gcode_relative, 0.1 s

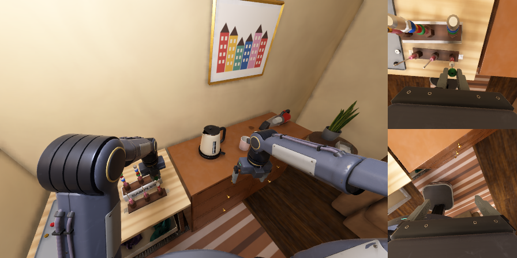R 364 -254 1063, 0 0 -100, 0 -100 0, 110. L 455 169 970, 0 0 -100, 42 -91 0, 20. Base. Camera 60 -5 1568, 80 -4 -60, -5 -100 0

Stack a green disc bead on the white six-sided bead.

T2 G91 G1 X0.1 Y0.2 Z-1.9 A0.0 B0.0 C0.0 S0.0
